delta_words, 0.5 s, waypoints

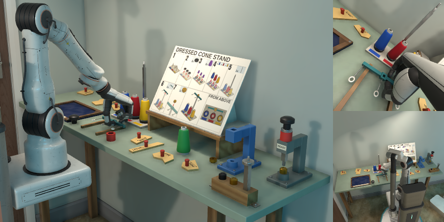R -215 684 1986, 0 100 -1, 77 0 64, 7, tips 25 46 155, 25 86 157, 9 62 106, -14 57 94, -30 56 84. Base. Camera 1490, 0 30 96, 100 0 0

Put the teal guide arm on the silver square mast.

R close 7t500504500i501491500m500500500r500500499l500500500
